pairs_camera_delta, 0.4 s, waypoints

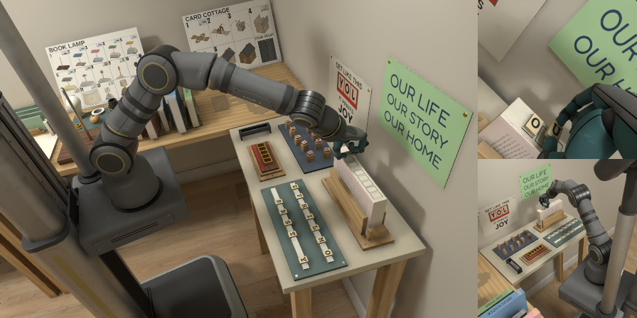R 279 -6 807, 20 73 65, 96 -29 3, 8, tips 15 24 90, 15 52 92, 5 38 53. Base. Camera 713, -15 -74 -65

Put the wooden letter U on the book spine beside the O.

position x=+3 y=+10 z=+8 grip=+1 thumb thumb_x=+0 thumb_y=-1 thumb_z=+0 index index_x=+0 index_y=+1 index_z=+0 middle middle_x=+0 middle_y=+0 middle_z=+1 | base forward=+0 left=+0 turn_left=+0.0
